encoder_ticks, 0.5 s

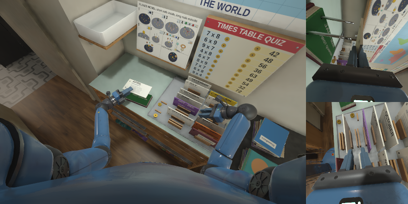R joints 29 3 113 45 -111 108, 455 -256 152, 29 59 -75, 88 -47 -3, 24. L joints 21 8 72 -85 67 -12, 606 201 133, 71 -71 2, -2 0 100, 9. Torso joints 710. Base. Camera 98 6 821, 52 4 -85, 8 -100 0
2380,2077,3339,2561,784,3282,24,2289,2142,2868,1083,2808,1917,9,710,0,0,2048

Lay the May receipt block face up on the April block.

2390,2069,3331,2539,794,3240,24,2290,2146,2856,1077,2802,1917,0,710,0,0,2048
